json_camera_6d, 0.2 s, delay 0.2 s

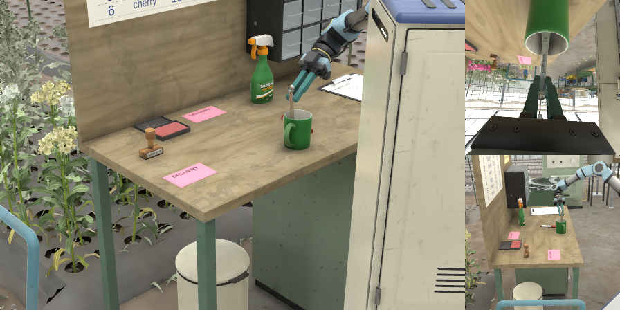R 167 -161 1915, -54 77 -34, 76 28 -58, 12. Camera 1695, 0 -90 -43
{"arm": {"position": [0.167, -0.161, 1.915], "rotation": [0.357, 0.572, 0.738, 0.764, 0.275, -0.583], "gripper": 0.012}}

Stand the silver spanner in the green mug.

{"arm": {"position": [0.168, -0.145, 1.922], "rotation": [0.359, 0.570, 0.739, 0.764, 0.276, -0.584], "gripper": 0.000}}
